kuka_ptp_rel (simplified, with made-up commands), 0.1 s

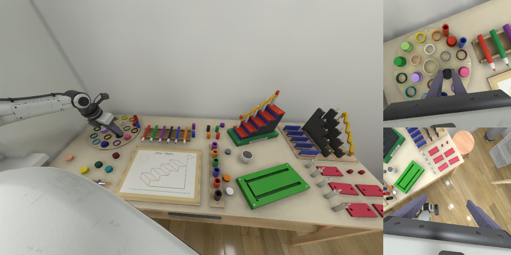R joints 14 109 20 113 -64 105 -137, 328 -419 1107, 17 -4 -98, -26 -97 0, 128. L joints 86 98 -104 91 89 -54 5, 380 623 784, 29 6 -95, 20 -98 0, 26. Torso joints 303. Base. Head 29 43. Camera 142 39 1277, 64 35 -68, 48 -88 0

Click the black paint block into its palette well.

R: PTP_REL {A1 0.16, A2 -0.17, A3 -0.08, A4 0.01, A5 -0.09, A6 0.12, A7 -0.03}
L: PTP_REL {A1 0.02, A2 0.08, A3 0.06, A4 0.15, A5 -0.10, A6 -0.06, A7 0.10}
L: GRIP(37.1)
